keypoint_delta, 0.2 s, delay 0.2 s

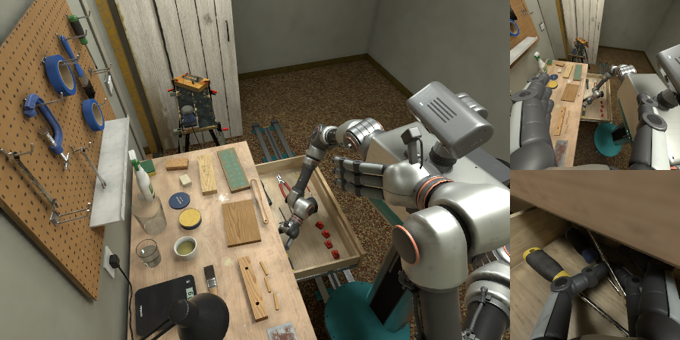R 38 1284 767, -60 42 -68, -77 -8 63, 0, tips 0 9 134, 23 41 146, 0 17 149, -23 101 130. L 212 439 444, -21 43 88, 97 -3 25, 126, tips 0 76 145, 23 -74 147, 0 -74 147, -23 -74 147. Base. Camera 1318, -3 71 71, 100 4 0

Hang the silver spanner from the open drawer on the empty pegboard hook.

R545487522493497502494497503t500502499i500500500m499492497r500500500 L500500500 B500500500
